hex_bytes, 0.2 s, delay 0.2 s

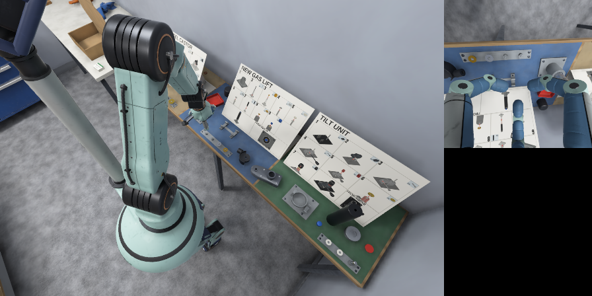R -112 772 589, 6 97 23, -22 -21 95, 34, tips 0 -25 132, 22 12 133, -21 13 132. Base. Camera 936, -4 87 49, 100 4 0

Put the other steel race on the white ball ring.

76B6D69EA8FE88C7F7C2E800800800800800800800800800800800800
